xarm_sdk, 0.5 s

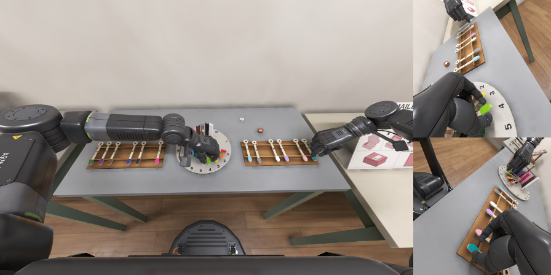R 395 -468 899, 0 0 -100, -9 100 0, 8, tips 15 30 124, 15 64 125, 6 43 74, -10 40 66, -21 39 60. L 369 -12 899, 0 0 -100, -22 98 0, 9, tips 15 -30 124, 15 -64 125, 6 -43 70, -10 -39 63, -21 -38 59. Base. Head 0 49. Camera 86 -3 1390, 64 0 -77, 0 -100 0
right.set_servo_cartesian([395.0, -468.3, 898.8, -180.0, 0.0, -175.0])
right.set_gripper_position(73)
right.move_thumb(15.2, 30.2, 124.2)
right.move_index(15.2, 63.8, 125.4)
right.move_middle(6.5, 43.0, 73.8)
right.move_ring(-9.5, 39.9, 65.6)
right.move_little(-21.3, 38.8, 59.6)
left.set_servo_cartesian([368.5, -11.6, 899.5, 180.0, -0.2, -167.3])
left.set_gripper_position(75)
left.move_thumb(15.3, -30.0, 124.1)
left.move_index(15.1, -63.6, 125.5)
left.move_middle(6.5, -43.5, 70.2)
left.move_ring(-9.7, -39.4, 63.4)
left.move_little(-21.4, -38.4, 58.9)
base.move(0.0, 0.0, 0.0)
head.move(-0.2, 48.6)

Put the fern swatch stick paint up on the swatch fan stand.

right.set_gripper_position(78)
right.move_thumb(15.3, 30.0, 124.3)
right.move_index(15.2, 63.4, 125.3)
right.move_middle(6.4, 43.1, 74.0)
right.move_ring(-9.5, 40.0, 65.8)
right.move_little(-20.7, 38.9, 59.1)
left.set_servo_cartesian([368.3, -8.9, 922.9, 180.0, -0.2, -167.3])
left.set_gripper_position(81)
left.move_thumb(15.3, -29.8, 124.1)
left.move_index(14.7, -63.3, 125.4)
left.move_middle(6.1, -43.6, 74.2)
left.move_ring(-9.9, -39.5, 65.7)
left.move_little(-21.2, -38.5, 59.3)
base.move(0.0, -0.1, 0.0)
head.move(-0.1, 48.5)
